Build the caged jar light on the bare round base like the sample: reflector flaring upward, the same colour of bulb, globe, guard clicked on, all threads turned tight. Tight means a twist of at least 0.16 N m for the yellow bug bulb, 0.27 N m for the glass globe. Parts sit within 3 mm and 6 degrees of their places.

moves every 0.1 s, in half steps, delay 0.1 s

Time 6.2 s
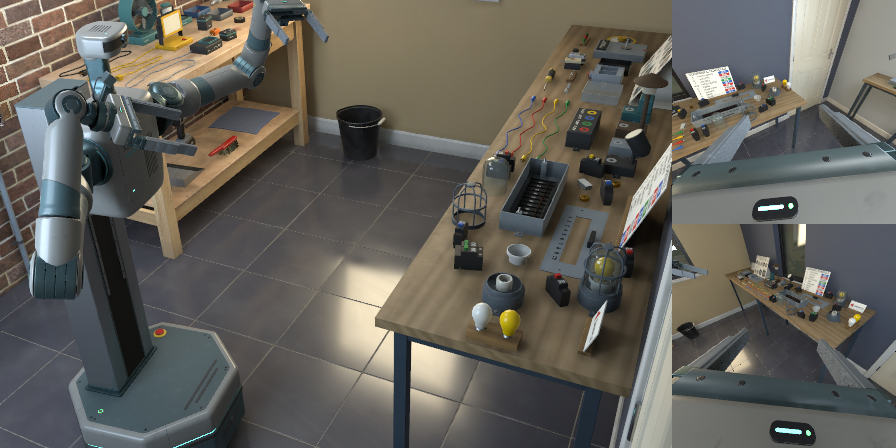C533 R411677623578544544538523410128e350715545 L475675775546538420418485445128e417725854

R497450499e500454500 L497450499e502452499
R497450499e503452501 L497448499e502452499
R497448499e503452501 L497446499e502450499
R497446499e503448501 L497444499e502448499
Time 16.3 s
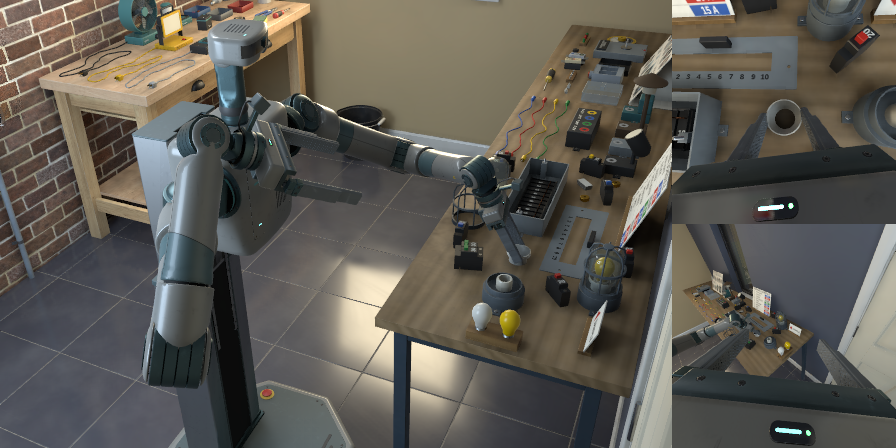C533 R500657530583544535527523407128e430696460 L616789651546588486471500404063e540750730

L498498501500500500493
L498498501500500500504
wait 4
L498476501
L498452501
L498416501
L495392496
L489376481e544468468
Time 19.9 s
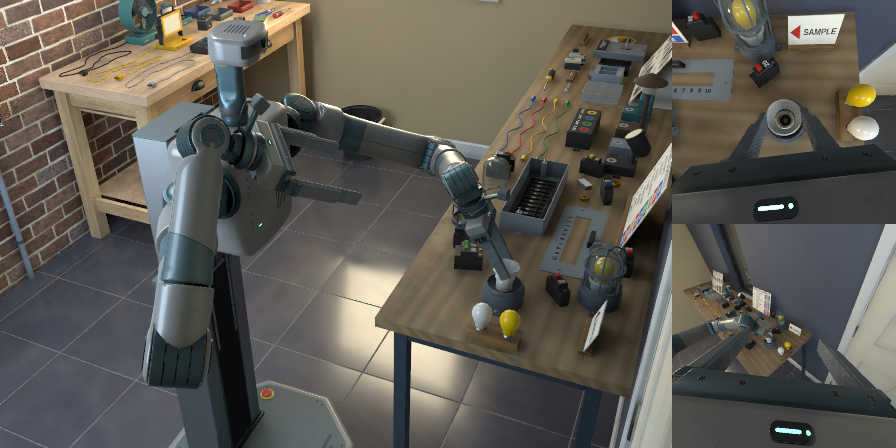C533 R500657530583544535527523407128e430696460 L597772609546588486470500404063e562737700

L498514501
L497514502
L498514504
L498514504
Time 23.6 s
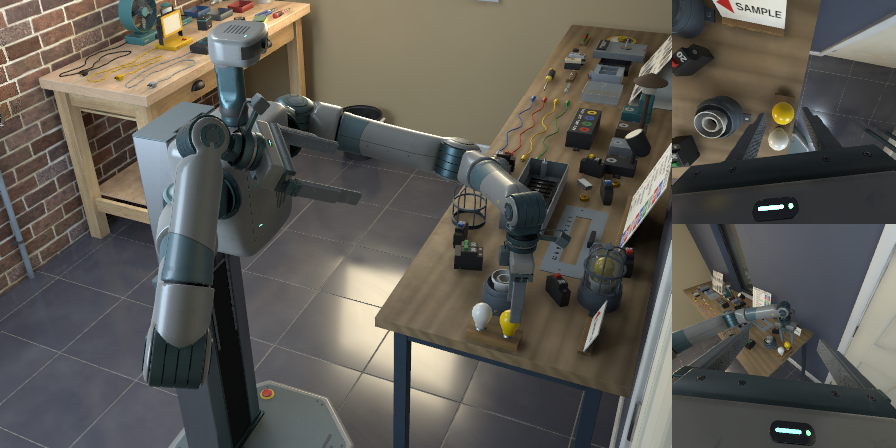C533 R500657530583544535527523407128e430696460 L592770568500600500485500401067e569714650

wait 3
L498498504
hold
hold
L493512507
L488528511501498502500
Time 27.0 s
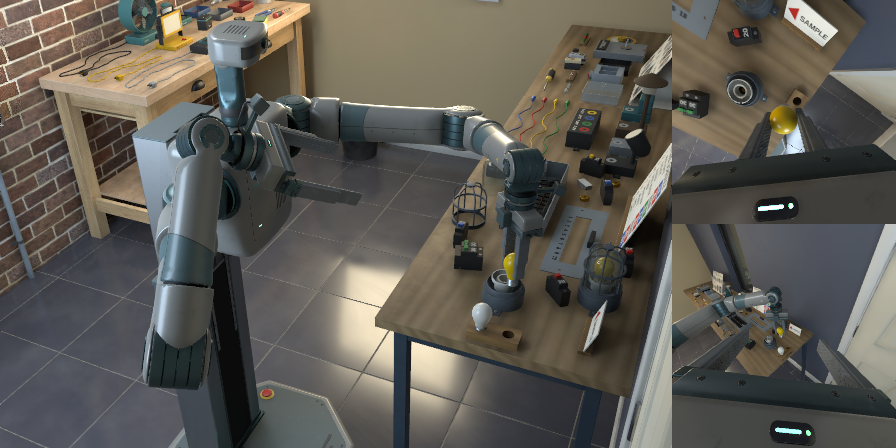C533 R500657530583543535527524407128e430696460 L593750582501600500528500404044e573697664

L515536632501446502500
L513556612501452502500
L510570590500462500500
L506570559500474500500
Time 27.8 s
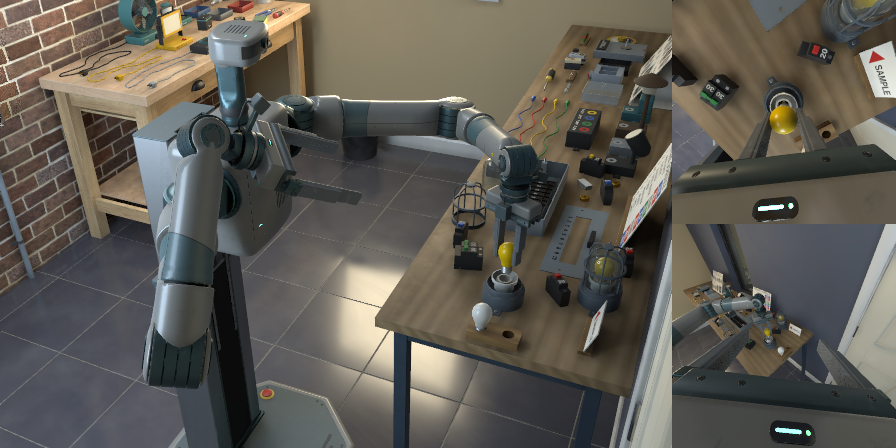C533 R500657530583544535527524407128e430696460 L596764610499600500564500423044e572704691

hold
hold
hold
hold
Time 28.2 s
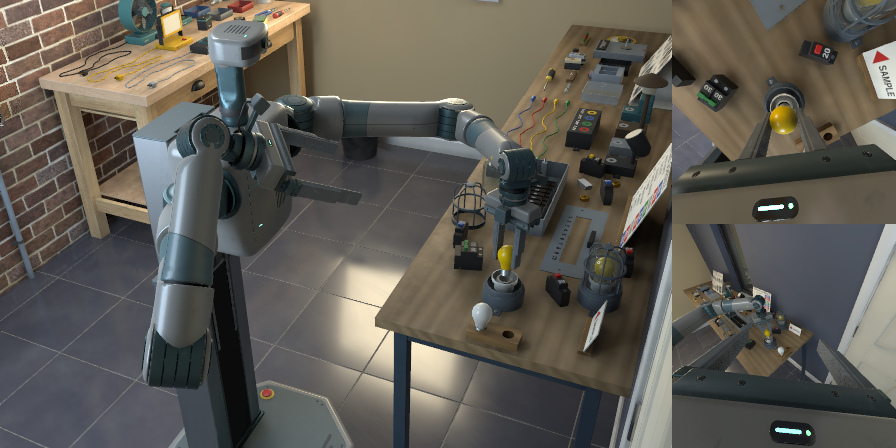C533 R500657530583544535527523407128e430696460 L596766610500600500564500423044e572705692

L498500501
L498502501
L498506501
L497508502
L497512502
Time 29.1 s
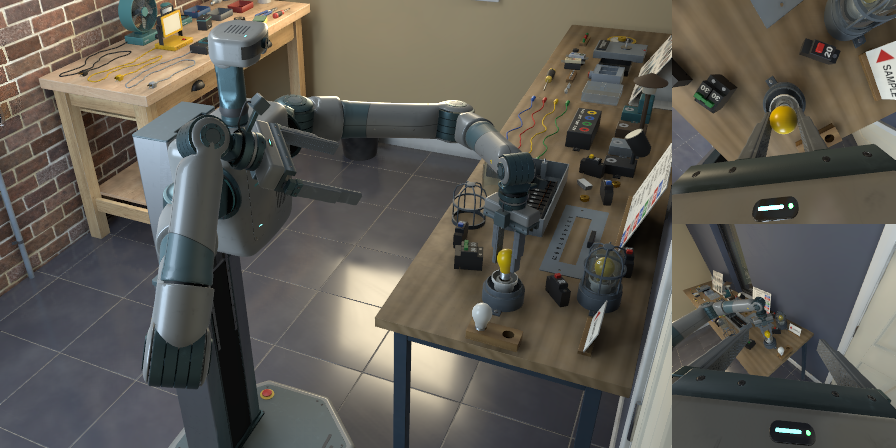C533 R500657530583544535527523407128e430696460 L596769610500600500564500423044e572707692

L498514501
L499514503
L499514503
L499512503
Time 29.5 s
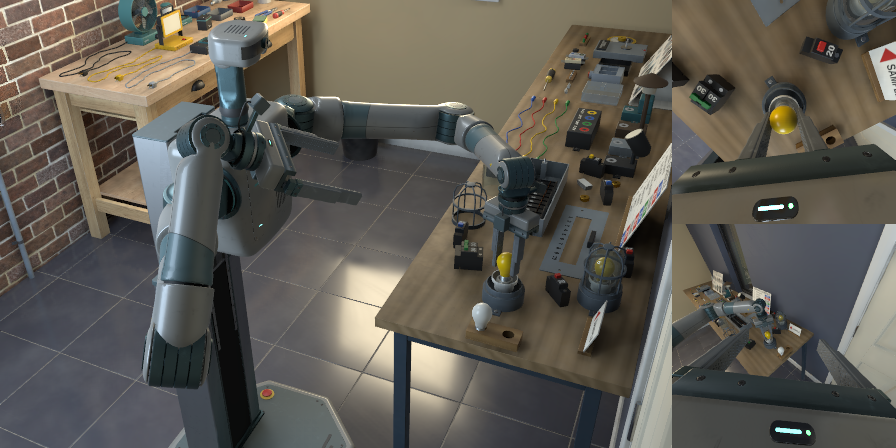C533 R500657530583544535527524407128e430696460 L596771610500600500564500423044e572708692

hold
hold
hold
hold
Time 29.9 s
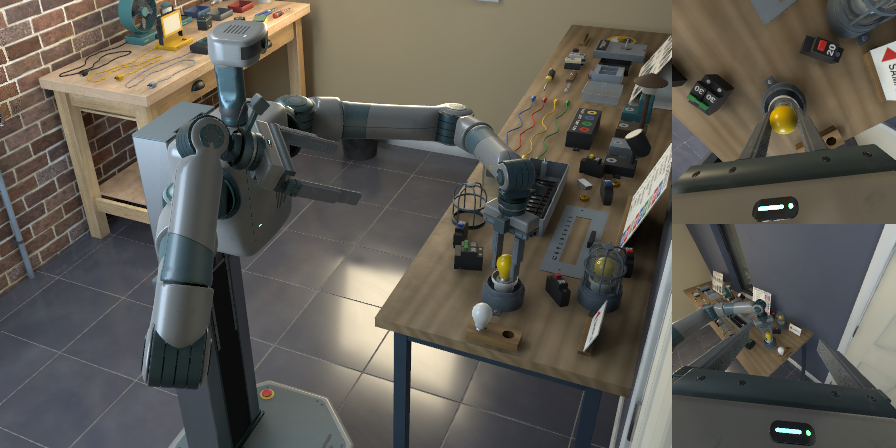C533 R500657530583543535527524407128e430696460 L596772610499600500564500423044e572709691

L498502504500526500500
L498502504500556500500
L498502504500594500500
L499502503500618500500
L499502503500634500500
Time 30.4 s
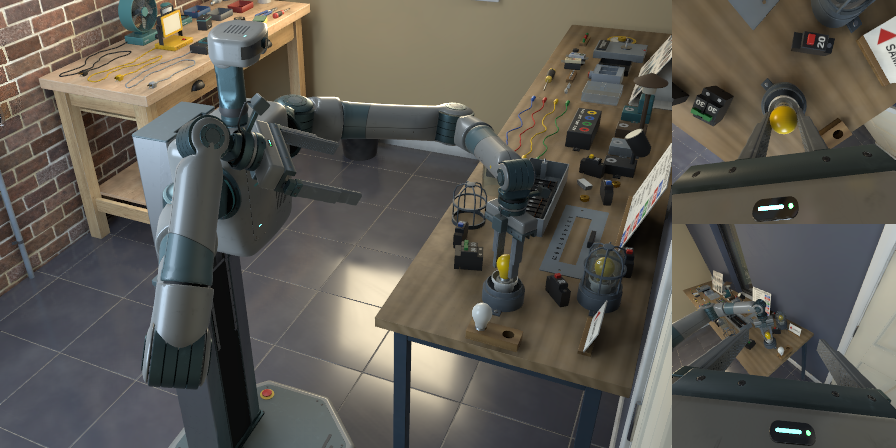C533 R500657530583544535527524407128e430696460 L596772610499600500544500410044e572708691

L499502503500642500500
L499502503500644500500
L499502503500646500500e502486496
L498502501500646500500
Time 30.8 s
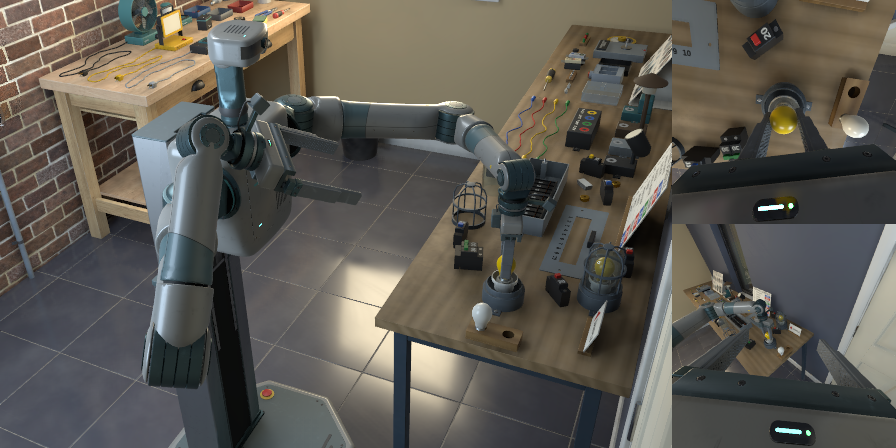C533 R500657530583543535527523407128e430696460 L596772610499600500473500404044e572707691

L500502500500646500500
L500502500500646500500
L499502498500646500500
L497502499500646500500
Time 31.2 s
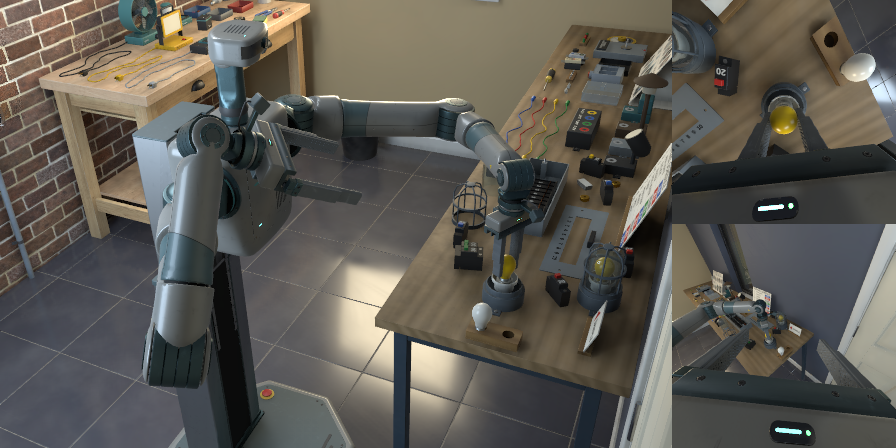C533 R500657530583544535527523407128e430696460 L596773610500600501419500442044e572705691

L497502499500646500500
L497502499500646500500
L496502498500646500500
L496502498500646500500
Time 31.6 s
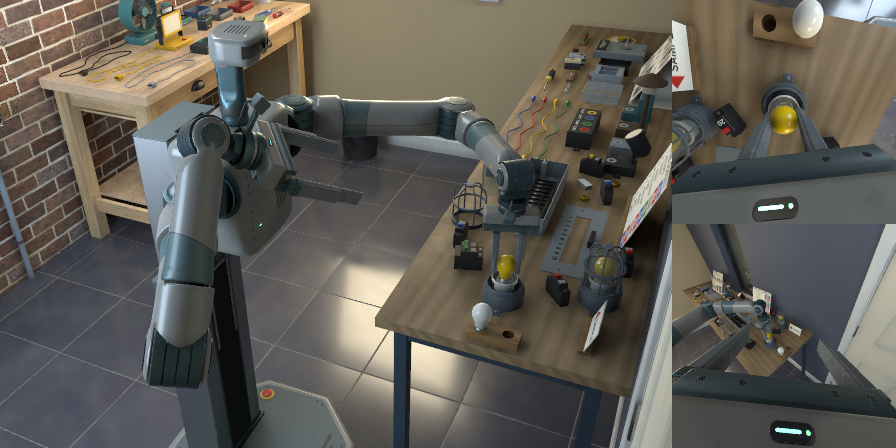C533 R500657530583544535527523407128e430696460 L597773610500600501403500525044e572704692

L494502499500646500500
L494502499500646500500
L494502499500646500500
L493502500500646500500e501494497
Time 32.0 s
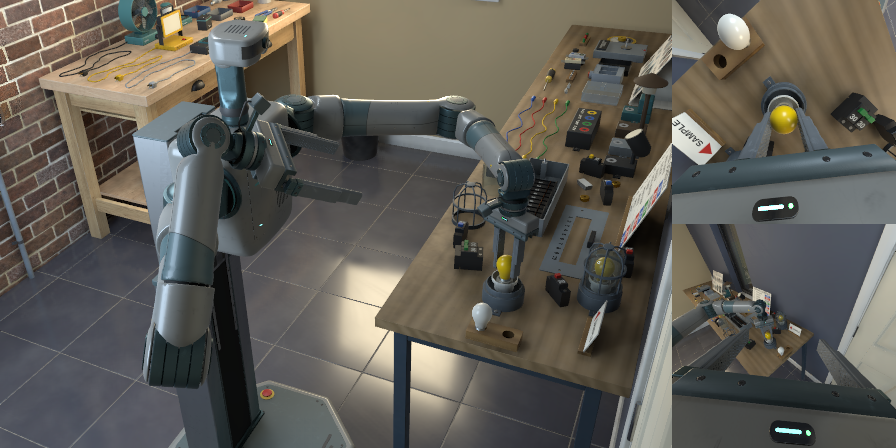C533 R500657530583544535527523407128e430696460 L597773610501600500441500580044e572704692

L493502500500646500500
L493502500500646500500
L491502501500646500500
L492502503500646500500
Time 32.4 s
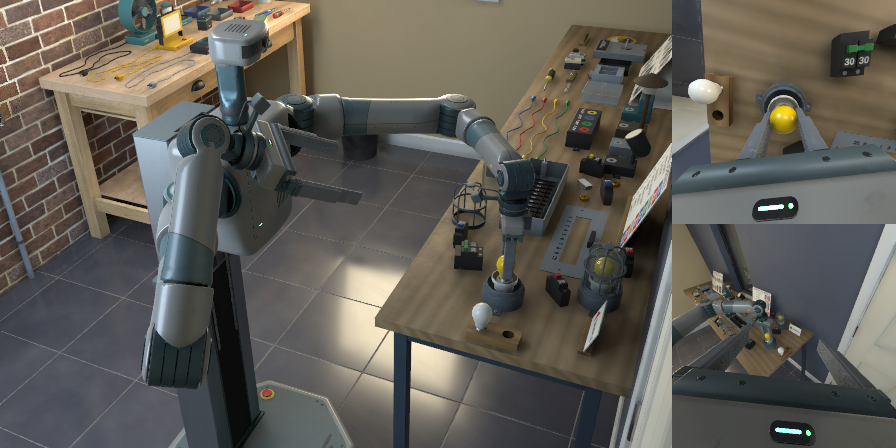C533 R500657530583543535527523407128e430696460 L597773610501600500514500599044e572703692

L492502503500638500500
L492502503500602500500
L493502504500560500500
hold
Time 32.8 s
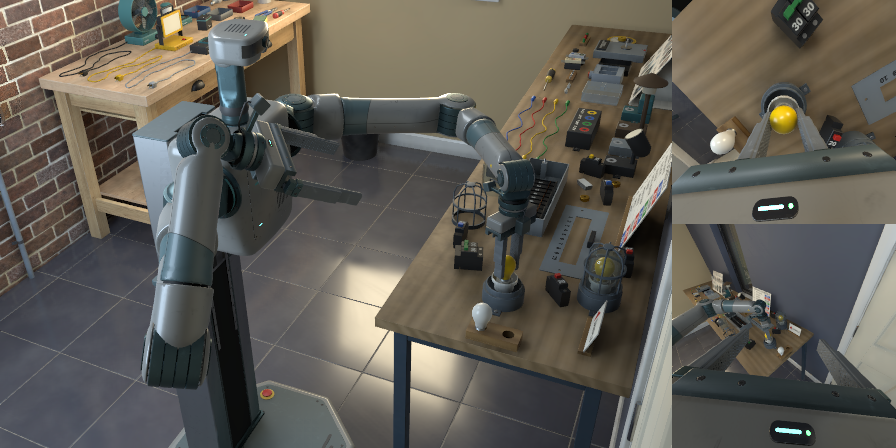C533 R500657530583544535527524407128e430696460 L597773609500600499582500557044e572702692

hold
hold
hold
L498498504500500500500
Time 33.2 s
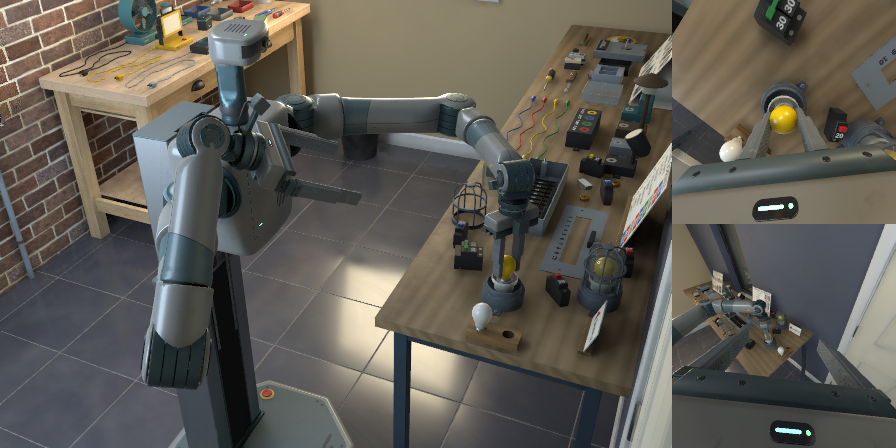C533 R500657530583544535527524407128e430696460 L597773609500600499588500548044e572702692

hold
hold
hold
L499498503
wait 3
L498498504500498500512
L497500502500486500500
L495502503500466500500
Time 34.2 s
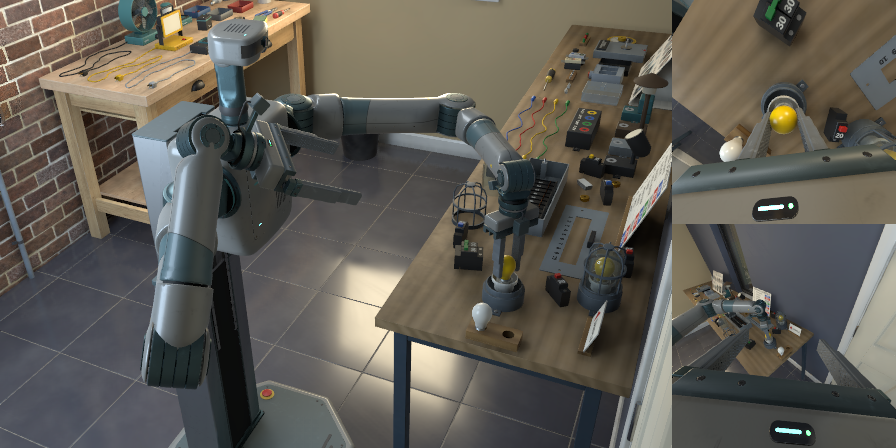C533 R500657530583544535527524407128e430696460 L597773609500600499588500547044e572702692

L495502503500430500500
L497500502500396500500
L497498502500372500500
L498498501500362500500
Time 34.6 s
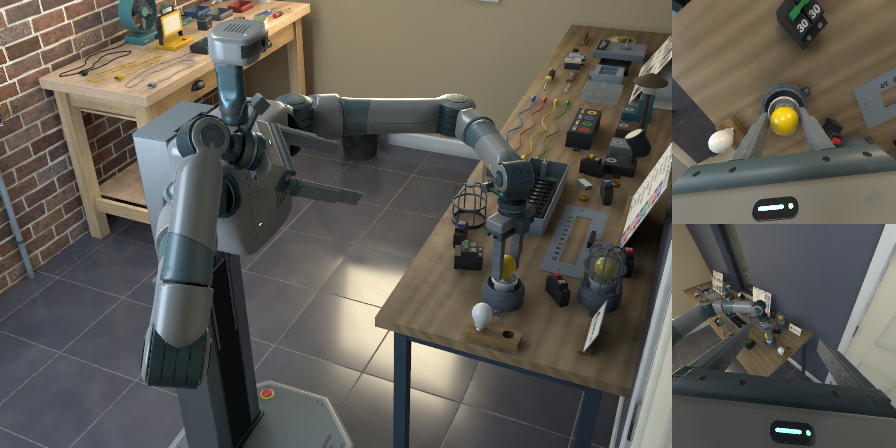C533 R500657530583544535527523407128e430696460 L596773610500600499570500572056e572703692

L498498501500358500500
L499498503500356500500
L499500503500356500500
L499500503500354500500e499506496
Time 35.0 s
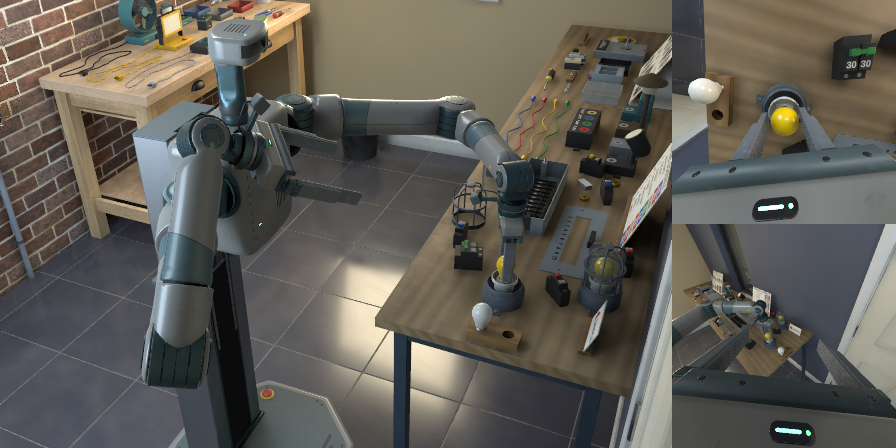C533 R500657530583544535527524407128e430696460 L596773610501600500502500600056e572704691

L498500501500354500500
L498498501500354500500
L498498501499356498500
L498498501499356498500
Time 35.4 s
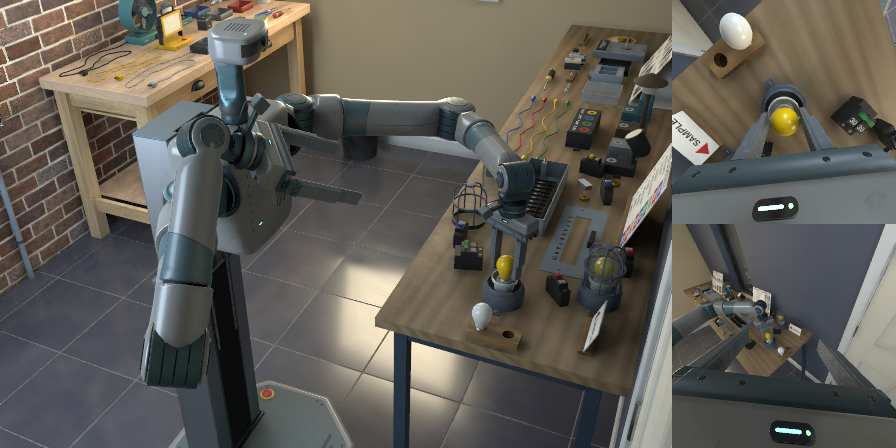C533 R500657530583544535527523407128e429696460 L596774610500600501431500572056e572705691

L497498502499356498500
L498498504500354500500
L498498504500354500500e501504497
L499498503500354500500
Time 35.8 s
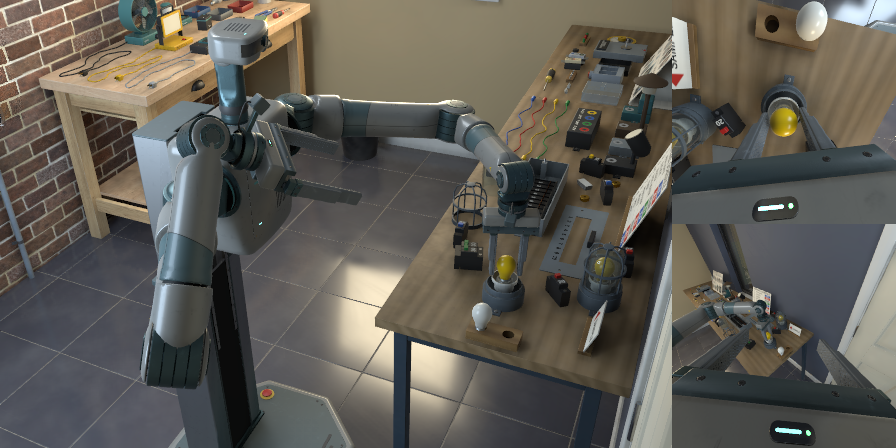C533 R500657530583544535527523407128e429696460 L596774610500600501400500502056e572707691

L498498501499354498500
L498498501499354498500
L498498501500354500500
L499498503500356500500
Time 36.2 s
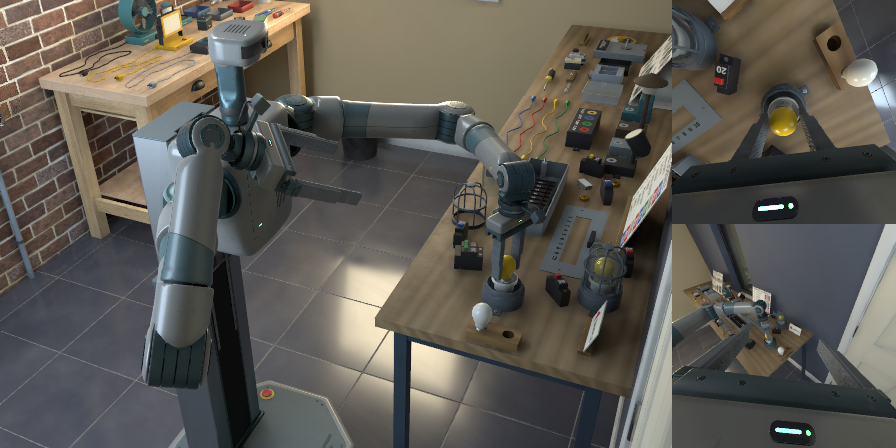C533 R500657530583544535527524407128e430696460 L596773610500600501421500438056e572707691

L498498501500356500500
L498498501500356500500
L497500502500354500500
L499500503500354500500
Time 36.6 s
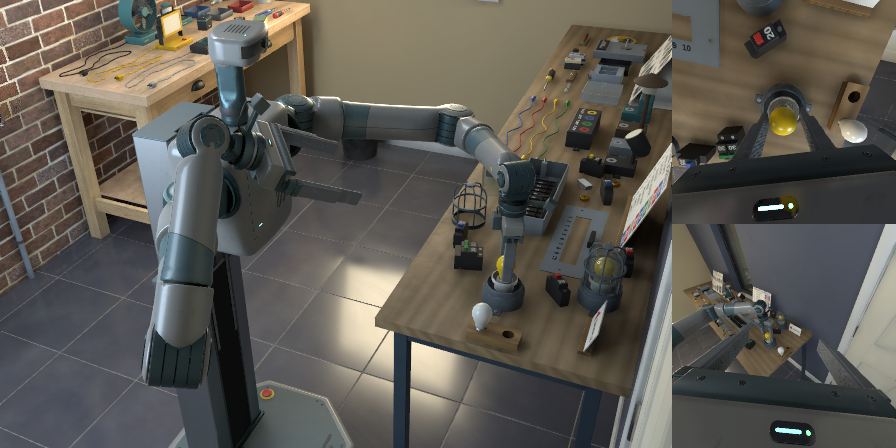C533 R500657530583544535527524407128e430696460 L596773609499600500498500400056e572709691

L499498503500354500500
L499498503500354500500
L498498501500356500500
L497500502500364500500
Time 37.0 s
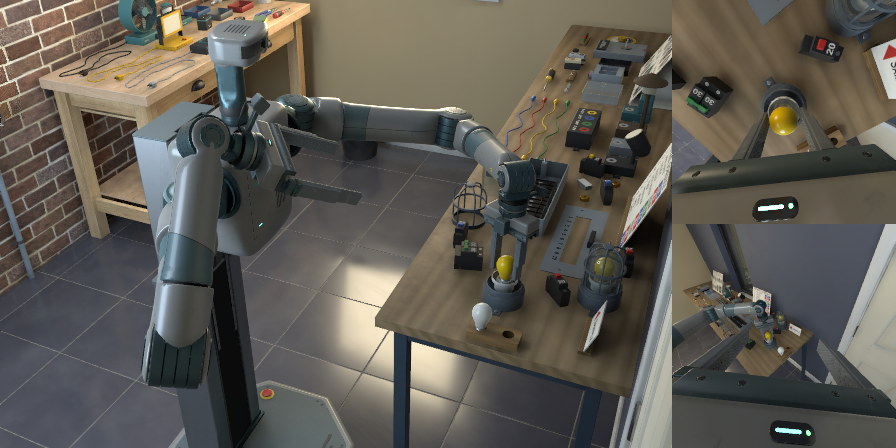C533 R500657530583544535527523407128e430696460 L596773610499600500562500421056e571712691

L498498501502410499500
L498498501500468500484
L498498501500538500500
L498500504500592500500e502488499
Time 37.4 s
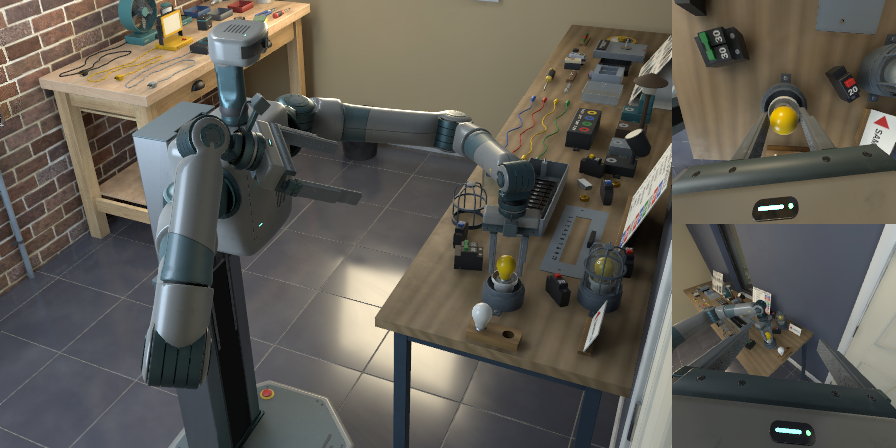C533 R500657530583544535527523407128e430696460 L596773609500600500597500475046e571714691

L498500504500626500500
L498500504500640500500
L499500503500644500490
L499500503500646500500
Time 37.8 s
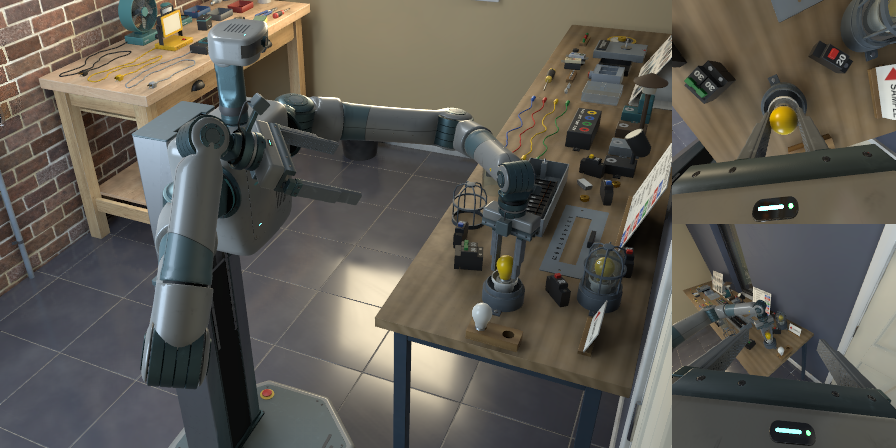C533 R500657530583543535527523407128e430696460 L596774610500600500569500428045e571712691

L499500503500646500500
L501500502500646500500
L500500500500646500500
L500500500500648500500
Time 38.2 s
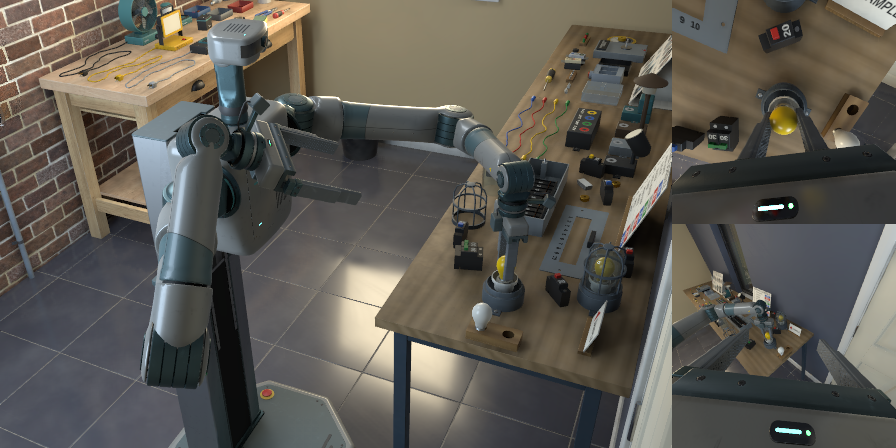C533 R500657530583543535527523407128e430696460 L596774610500600500498500400045e571710691

L500500500500648500500
L500500500500648500500
L500500500500646500500
L499500498500646500500e502486496
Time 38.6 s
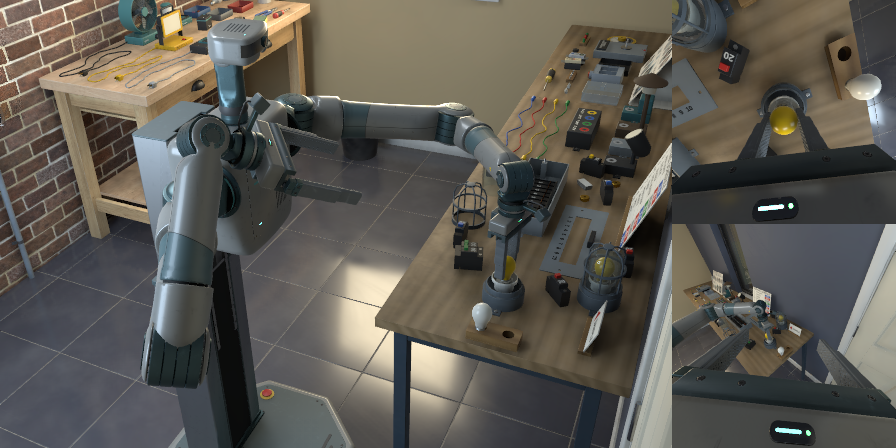C533 R500657530583544535527523407128e430696460 L596774610500600501434500425045e572708691

L499500498500648500500
L499500498500648500500
L498500497500648500500
L496500498500648500500
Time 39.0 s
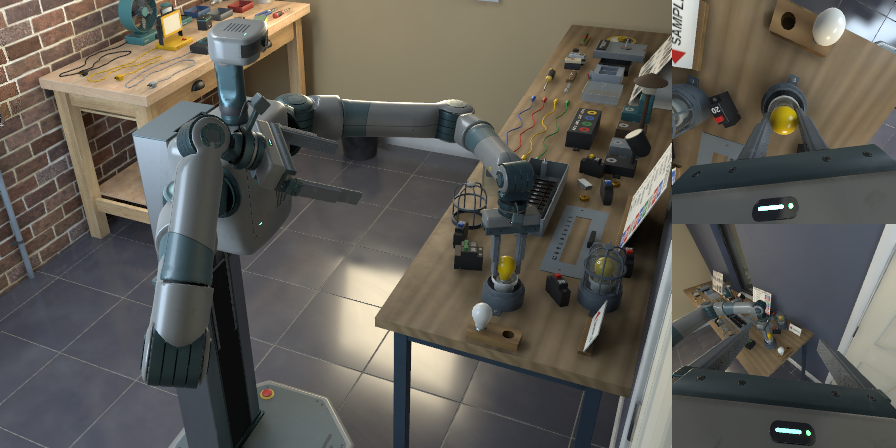C533 R500657530583544535527523407128e430696460 L597774610500600500400500504045e572706692

L496500498500648500500
L496500498500646500500
L496500498500646500500
L494500499500646500500
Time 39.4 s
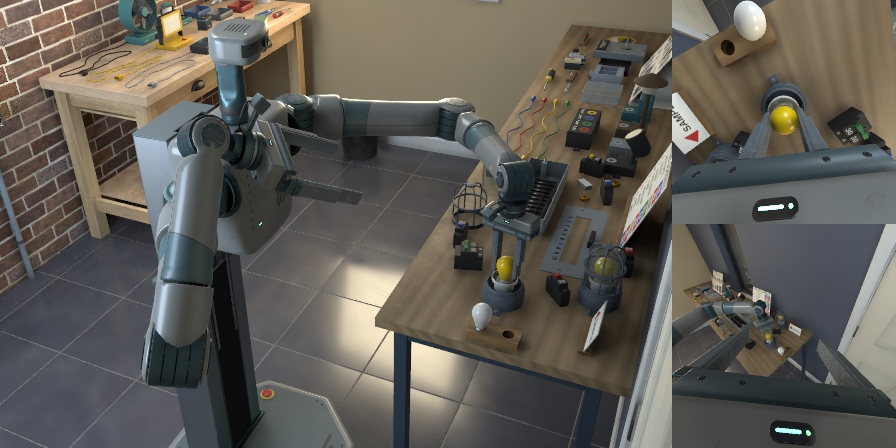C533 R500657530583544535527523407128e430696460 L597774610501600500433500574045e572705692

L494500499500648500500
L494500499500648500500
L494500499500648500500
L494500499500648500500
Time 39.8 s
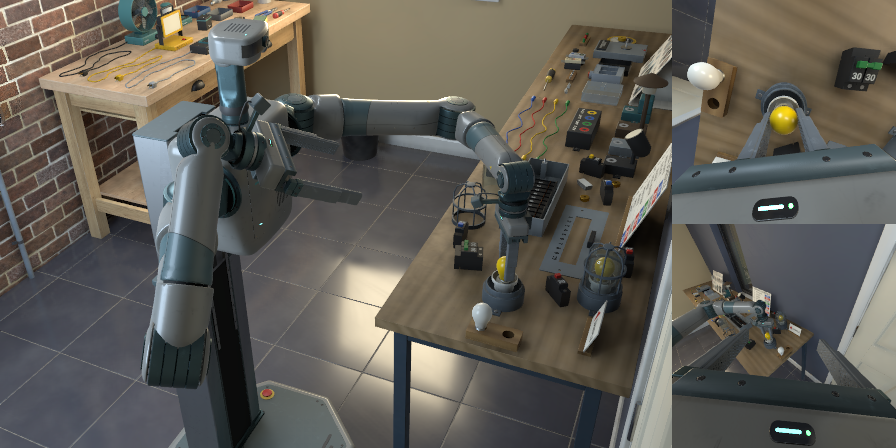C533 R500657530583544535527523407128e430696460 L597774610501600500505500600045e572704692

L494500502500648500500
L494500502500640500500
L494500502500604500500e503488493
hold
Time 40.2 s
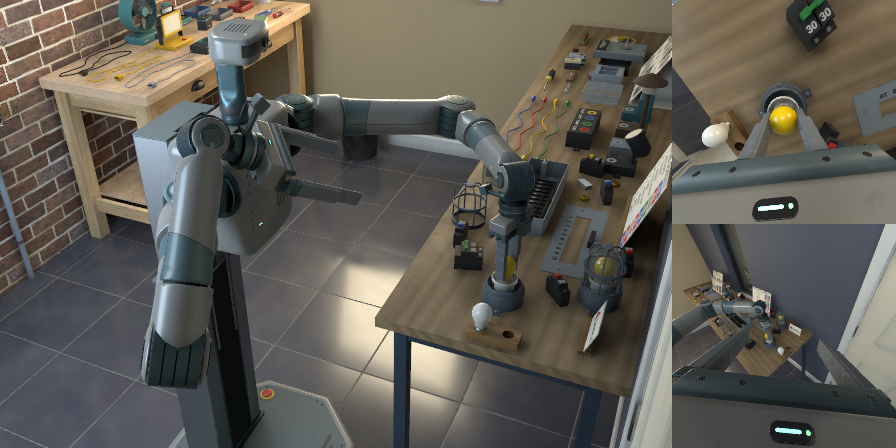C533 R500657530583544535527523407128e430696460 L597774609500600499574500567045e572704692

hold
hold
hold
hold
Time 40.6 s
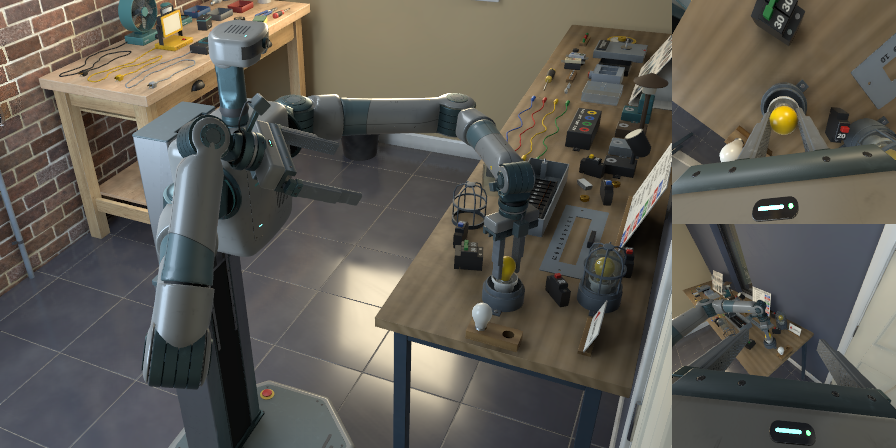C533 R500657530583544535527524407128e430696460 L597774609500600499589500545045e572702692

L498498501
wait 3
L497498502500484500512
L495498503500464500500
L495498503500432500500
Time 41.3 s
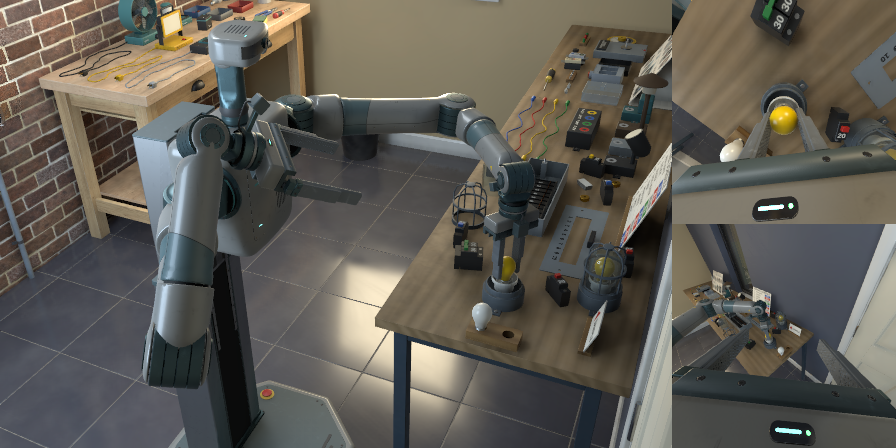C533 R500657530583544535527523407128e430696460 L597774609500600499589500546045e572702692

L498498504500402500500
L499498503500382500500
L499500503500370500500
L499500503500366500500
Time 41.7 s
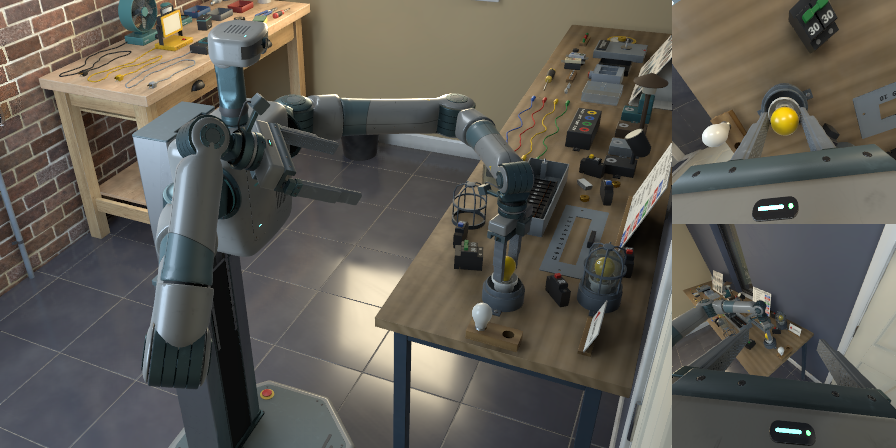C533 R500657530583544535527523407128e430696460 L596774610500600500567500575057e572703692

L498498501500366500500
L498498501500366500500
L498498501500366500500
L498498501500366500500e501500494
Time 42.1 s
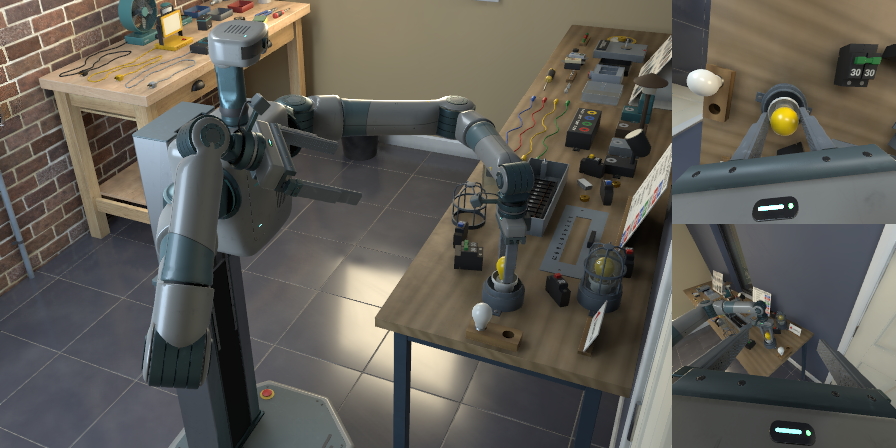C533 R500657530583544535527524407128e430696460 L596774610500600500492500600057e572704692

L497498502500364500500
L498498504500364500500
L498498501500364500500
L499498503499366498500
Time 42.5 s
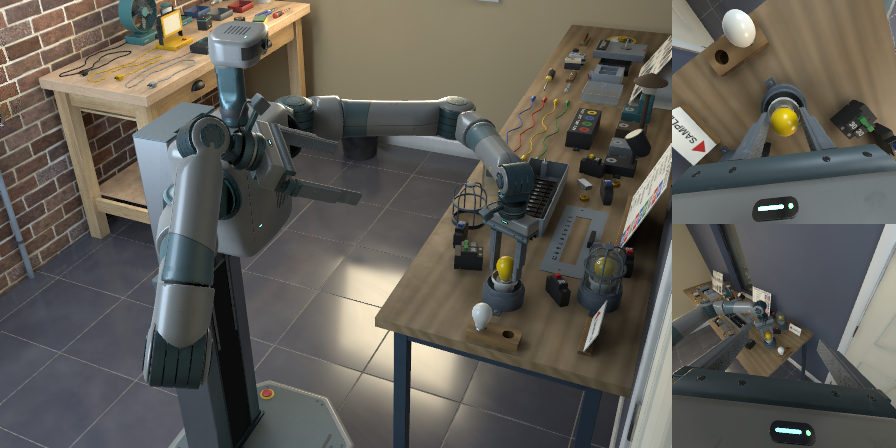C533 R500657530583544535527523407128e430696460 L596774610500600501428500569057e572704691

L498498501499374498500
L498498504500418500500
L498500504500474500483
L499500503500540500500
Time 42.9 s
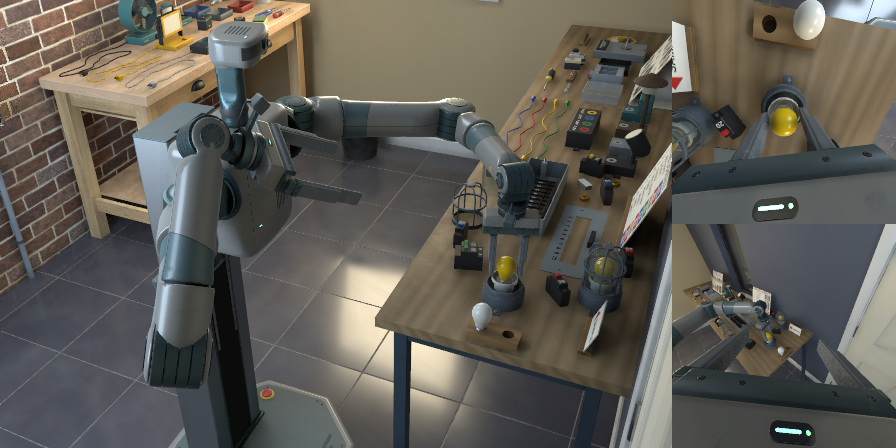C533 R500657530583544535527523407128e430696460 L596774610500600500401500510057e572705691

L498500501500590500500
L497500502500622500500
L498500501500638500500
L498500501500642500500
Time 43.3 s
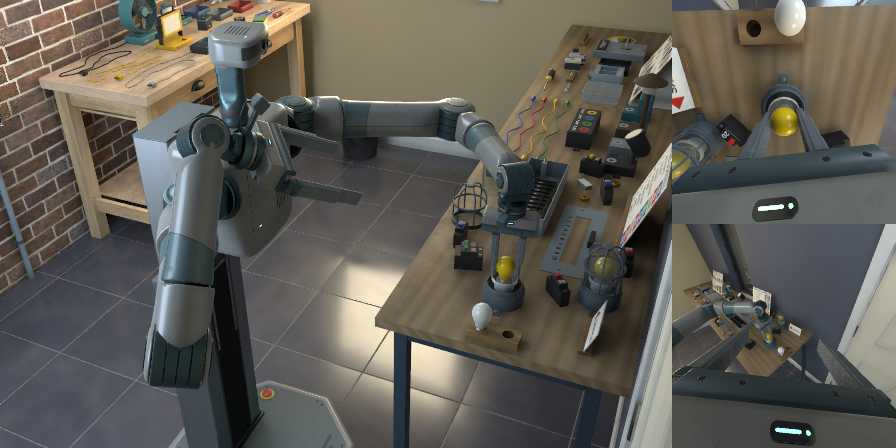C533 R500657530583544535527523407128e430696460 L596774610500600500409500542045e572705691

L498500501500644500490
L498500501500644500500
L498500501500642500500
L498500501500630500500e501492497
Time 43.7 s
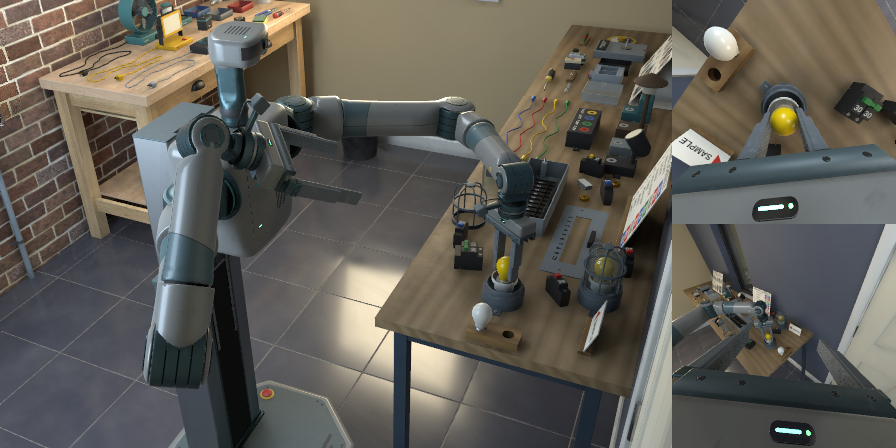C533 R500657530583544535527523407128e430696460 L596774610500600500464500593045e572704692

L498500501500612500500
L498500501500588500500
L498500501500564500500
L498500501500540500500
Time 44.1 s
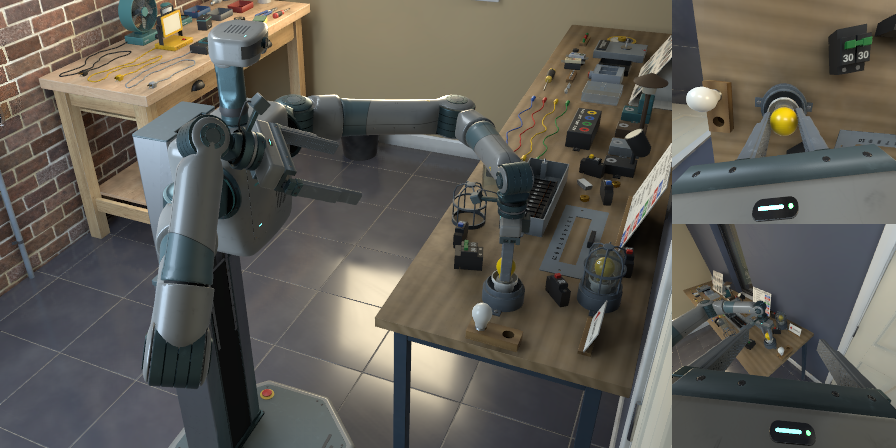C533 R500657530583544535527524407128e430696460 L596774610500600500526500596045e572703692

L498500501500522500500
hold
hold
hold
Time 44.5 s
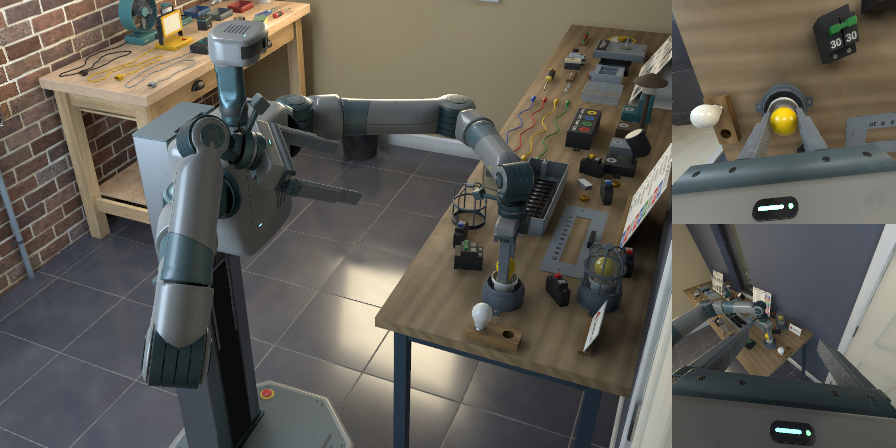C533 R500657530583544535527523407128e430696460 L596775610500600500542500591045e572703692

hold
L497500499500512500500
L497500499500522500500
L497500499500522500500
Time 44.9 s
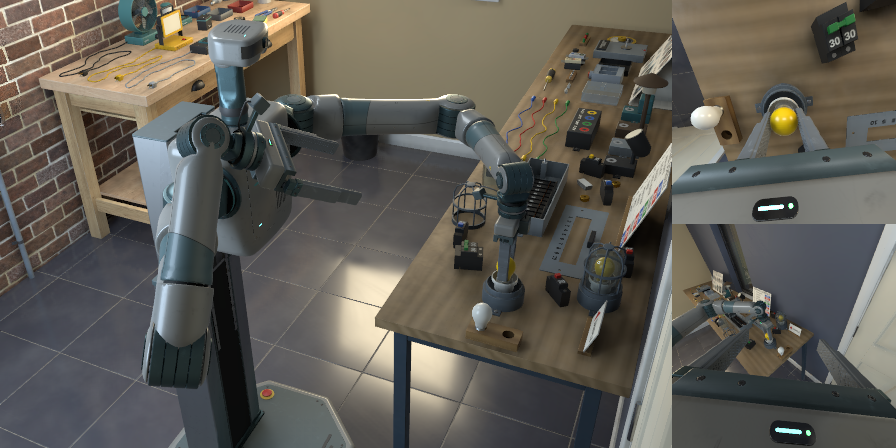C533 R500657530583544535527523407128e430696460 L596775610500600500544500590045e572703692

hold
hold
hold
hold
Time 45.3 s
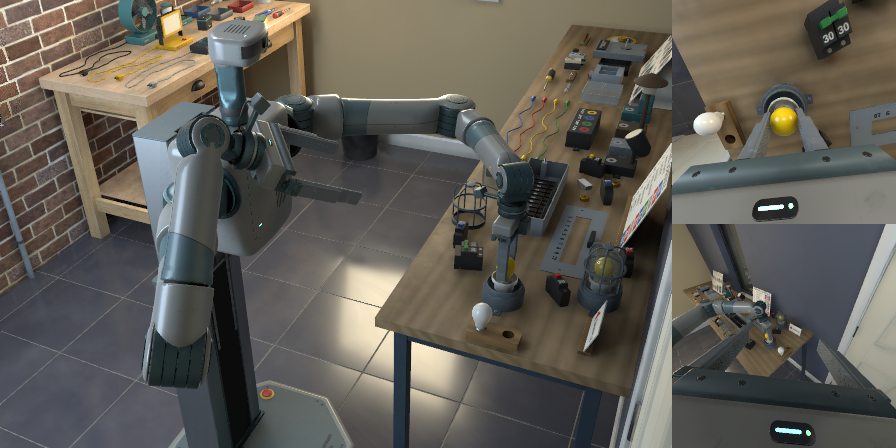C533 R500657530583544535527523407128e430696460 L596775610500600500552500586045e572703692

L498498501500502500517
L498494501
L498474501
L499450503500498500500
L502416513500488500500
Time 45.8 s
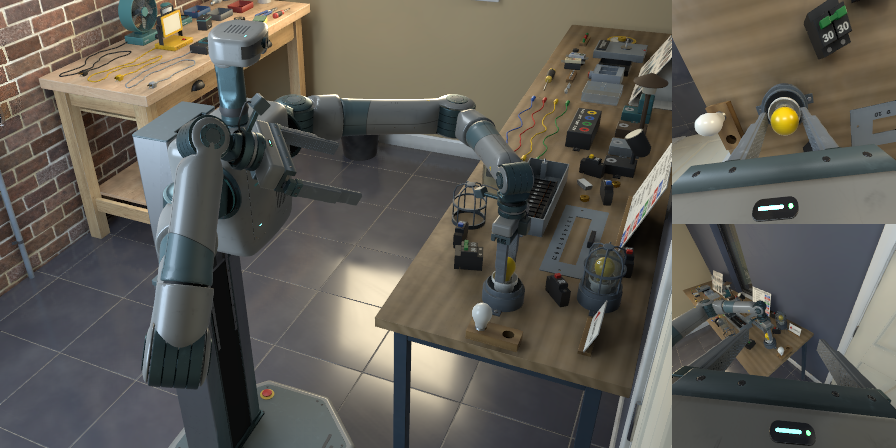C533 R500657530583544535527524407128e430696460 L596774609500600500553500585062e572703692

L503396529500474500503
L507392560500450500500
L512406593500426500503
L517436621498408501500
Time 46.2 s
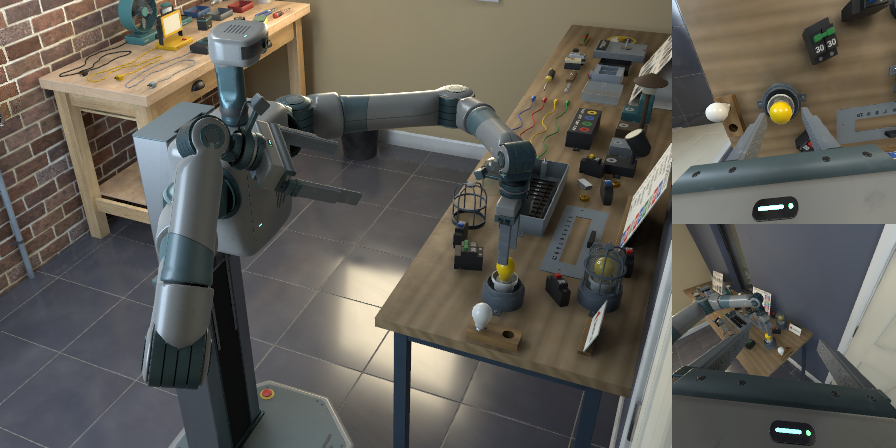C533 R500657530583543535527524407128e430696460 L597760613501600500542500591065e572696695

L522464640498398501504e469480611
L523484648498392501500
L524494653500390500504
L523496651501390502500
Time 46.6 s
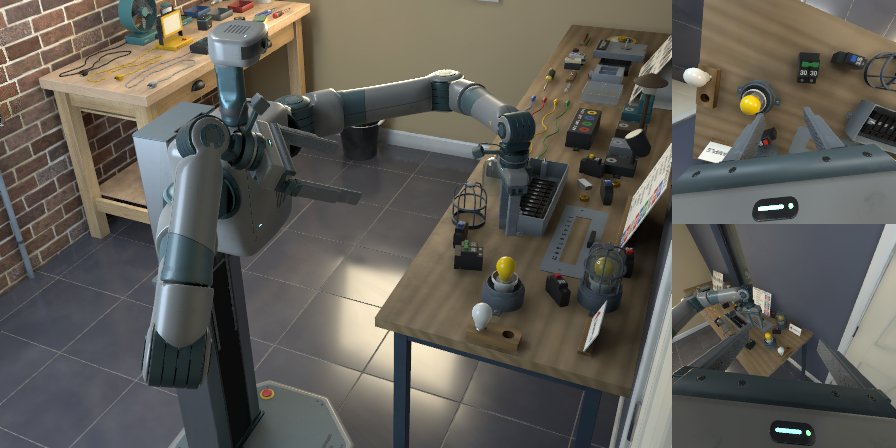C533 R500657530583543535527523407128e430696460 L600752633500600499492501600072e568692712

L521498652501390502504
L521498652501390502500
L522498654500390500503
L522498654500390500500
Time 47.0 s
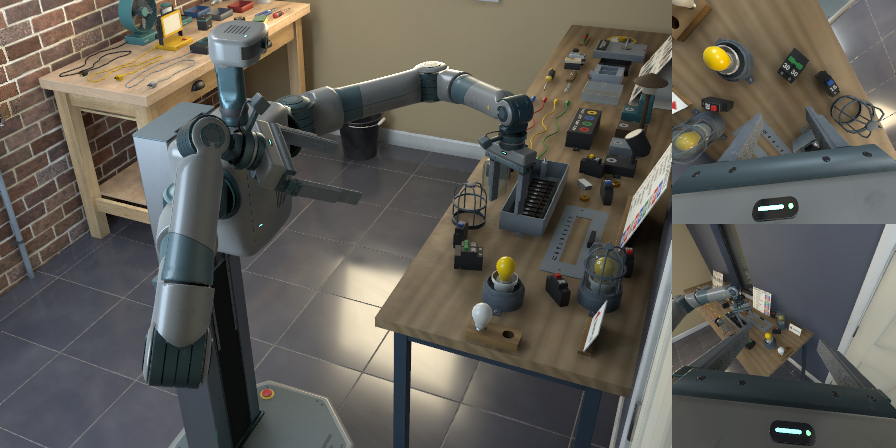C533 R500657530583544535527523407128e430696460 L604752656500600500437500578080e560692729

L521498652500390500504e445498579
L521500652500390500500e442498575
L523498651502390499504e447496565
L523498651502390499500
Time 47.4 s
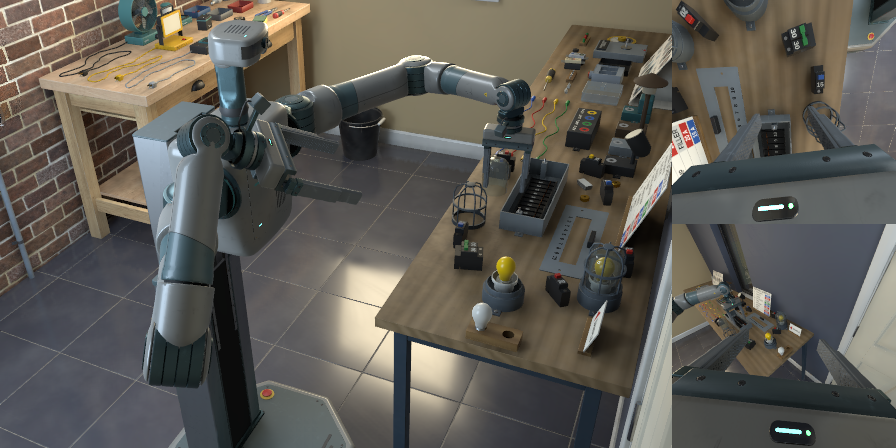C533 R500657531583544535527523407128e430696460 L608752680500600499404500528087e550692743

L523498651502392499504
L521500652500392500500
L521500652500392500504
L521498652500390500500
